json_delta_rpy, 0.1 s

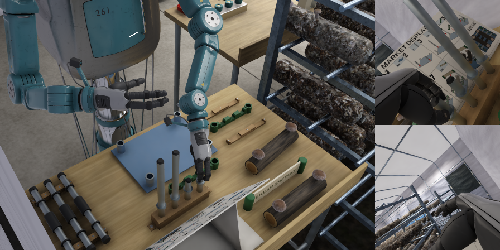R 488 -123 446, 13 99 -9, 96 -10 27, 96, tips 15 -12 123, 21 106 124, 4 106 125. L 579 -14 112, 24 -10 -97, -90 36 -26, 17, tips 15 -30 124, 24 -62 126, 6 -63 125. Base. Camera 1116 -538 1066, -54 46 -70, 62 78 3

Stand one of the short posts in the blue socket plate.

{"left": {"grip": 0.00, "thumb": {"thumb_x": 0.0, "thumb_y": 3.0, "thumb_z": 0.0}, "index": {"index_x": 0.1, "index_y": 1.3, "index_z": 0.1}, "middle": {"middle_x": 0.0, "middle_y": 3.3, "middle_z": 0.1}}}
